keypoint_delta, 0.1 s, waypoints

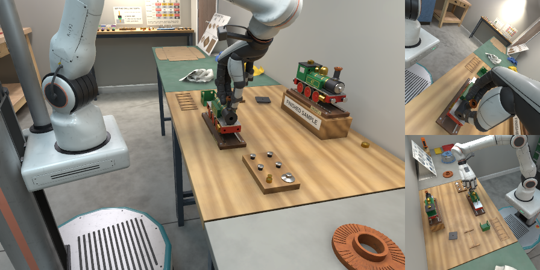R 85 275 706, 0 100 0, -35 0 94, 22, tips 21 45 176, 34 88 178, 9 87 178, -14 58 94, -31 56 84. Base. Camera 1260, 0 48 88, 100 -1 0

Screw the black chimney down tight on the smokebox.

R500500500498500504502500496t500501500i500498500m500498500r500500500l500500499 B500500500
